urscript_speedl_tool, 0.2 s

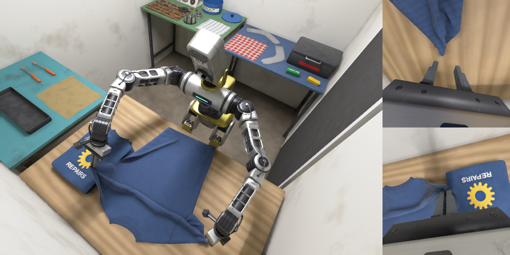R -369 870 419, -29 88 -37, -83 -4 56, 4. L 182 987 137, -6 99 -14, 84 13 53, 40. Base. Camera 1841, 7 80 60, 100 -8 0

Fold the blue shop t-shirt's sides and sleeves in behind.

speedl(in_tool([0.000, 0.000, 0.000, 0.00, 0.00, 0.00]), a=5) # right
rq_move(246) # right
speedl(in_tool([0.022, 0.005, -0.075, -0.01, 0.09, -0.21]), a=5) # left
rq_move(163) # left
set_base([0.000, 0.000, 0.00])
